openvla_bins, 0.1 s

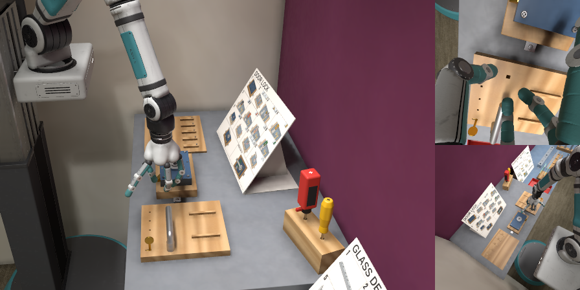R -157 110 1344, -2 85 52, 84 29 -45, 39, tips 0 -35 147, 113 -36 129, 14 20 147, -14 20 147, -112 -36 129. Base. Camera 1713, 2 -86 -51

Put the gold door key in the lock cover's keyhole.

127 131 123 128 134 131 43 128 131 128 128 128 128 127 127 127 129 127 128 128 128 128 128 128 128
